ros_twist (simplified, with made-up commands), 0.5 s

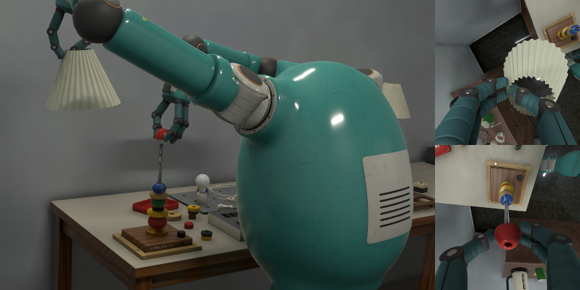R 369 143 297, 1 33 -94, -100 1 -1, 34, tips 0 -26 145, 12 24 146, -12 25 146. L 391 424 502, 13 17 -98, -61 -76 -21, 0, tips 0 9 145, 12 -6 146, -12 -5 146. Base. Camera -885 1181 601, 70 -69 -19, -69 -72 7

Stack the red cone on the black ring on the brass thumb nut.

right_twist: {linear: {x: -0.048, y: -0.140, z: -0.041}, angular: {x: 0.01, y: 0.00, z: -0.11}}
right_gripper: {position: 0.019}
right_thumb: {thumb_x: 0.000, thumb_y: 0.000, thumb_z: 0.000}
right_index: {index_x: 0.000, index_y: 0.000, index_z: 0.000}
right_middle: {middle_x: 0.000, middle_y: 0.000, middle_z: 0.000}
left_twist: {linear: {x: 0.000, y: 0.000, z: 0.000}, angular: {x: 0.00, y: 0.00, z: 0.00}}
left_gripper: {position: 0.000}
left_thumb: {thumb_x: 0.000, thumb_y: 0.000, thumb_z: 0.000}
left_index: {index_x: 0.000, index_y: 0.000, index_z: 0.000}
left_middle: {middle_x: 0.000, middle_y: 0.000, middle_z: 0.000}
cmd_vel: {linear: {x: 0.000, y: 0.000}, angular: {z: 0.000}}
